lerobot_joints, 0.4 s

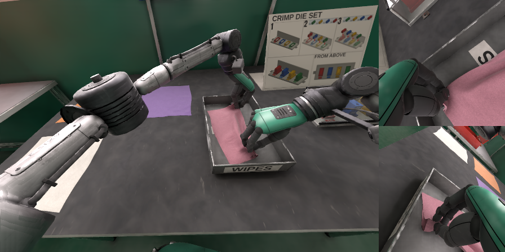R joints 73 54 -50 110 114 -76 -54, 459 -96 31, -4 21 -98, -20 96 21, 0, tips 15 42 123, 23 54 125, 6 53 124, -10 43 56, -22 42 51. L joints 106 3 -77 46 94 -78 -36, 649 -56 30, -5 21 -98, -20 96 21, 0, tips 21 -54 119, 16 -62 126, 5 -41 118, -10 -43 56, -22 -42 51. Torso joints 112. Base. Head 12 28. Camera 225 18 339, 67 18 -72, 20 -98 -7
{"right_j1.pos": 73.4, "right_j2.pos": 54.3, "right_j3.pos": -50.1, "right_j4.pos": 110.4, "right_j5.pos": 114.2, "right_j6.pos": -76.3, "right_j7.pos": -54.1, "right_grip.pos": 0, "right_thumb_x.pos": 15.3, "right_thumb_y.pos": 41.9, "right_thumb_z.pos": 122.9, "right_index_x.pos": 23.3, "right_index_y.pos": 54.5, "right_index_z.pos": 124.7, "right_middle_x.pos": 6.2, "right_middle_y.pos": 53.2, "right_middle_z.pos": 123.9, "right_ring_x.pos": -10.0, "right_ring_y.pos": 42.9, "right_ring_z.pos": 55.8, "right_little_x.pos": -21.8, "right_little_y.pos": 42.0, "right_little_z.pos": 50.8, "left_j1.pos": 105.9, "left_j2.pos": 2.7, "left_j3.pos": -76.7, "left_j4.pos": 46.2, "left_j5.pos": 93.8, "left_j6.pos": -77.7, "left_j7.pos": -36.3, "left_grip.pos": 0, "left_thumb_x.pos": 21.5, "left_thumb_y.pos": -54.1, "left_thumb_z.pos": 118.9, "left_index_x.pos": 16.4, "left_index_y.pos": -62.1, "left_index_z.pos": 126.3, "left_middle_x.pos": 5.2, "left_middle_y.pos": -40.7, "left_middle_z.pos": 118.2, "left_ring_x.pos": -10.0, "left_ring_y.pos": -43.4, "left_ring_z.pos": 55.7, "left_little_x.pos": -21.9, "left_little_y.pos": -42.0, "left_little_z.pos": 50.7, "t1.pos": 111.6, "forward.pos": 0.0, "left.pos": 0.0, "turn_left.pos": 0.0, "pan.pos": 12.0, "tilt.pos": 27.9}

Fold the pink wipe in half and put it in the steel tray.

{"right_j1.pos": 73.5, "right_j2.pos": 54.3, "right_j3.pos": -50.2, "right_j4.pos": 110.3, "right_j5.pos": 113.8, "right_j6.pos": -76.6, "right_j7.pos": -54.0, "right_grip.pos": 0, "right_thumb_x.pos": 17.2, "right_thumb_y.pos": 58.7, "right_thumb_z.pos": 115.8, "right_index_x.pos": 21.5, "right_index_y.pos": 47.1, "right_index_z.pos": 122.0, "right_middle_x.pos": 5.6, "right_middle_y.pos": 45.9, "right_middle_z.pos": 120.4, "right_ring_x.pos": -10.5, "right_ring_y.pos": 42.5, "right_ring_z.pos": 56.2, "right_little_x.pos": -21.1, "right_little_y.pos": 41.4, "right_little_z.pos": 51.1, "left_j1.pos": 105.6, "left_j2.pos": 2.8, "left_j3.pos": -76.7, "left_j4.pos": 46.6, "left_j5.pos": 93.6, "left_j6.pos": -77.0, "left_j7.pos": -36.1, "left_grip.pos": 0, "left_thumb_x.pos": 20.2, "left_thumb_y.pos": -74.6, "left_thumb_z.pos": 105.8, "left_index_x.pos": 19.3, "left_index_y.pos": -37.6, "left_index_z.pos": 115.8, "left_middle_x.pos": 4.6, "left_middle_y.pos": -37.8, "left_middle_z.pos": 116.3, "left_ring_x.pos": -10.1, "left_ring_y.pos": -43.6, "left_ring_z.pos": 55.6, "left_little_x.pos": -21.5, "left_little_y.pos": -42.0, "left_little_z.pos": 50.7, "t1.pos": 111.6, "forward.pos": 0.0, "left.pos": 0.1, "turn_left.pos": 0.0, "pan.pos": 12.0, "tilt.pos": 27.9}
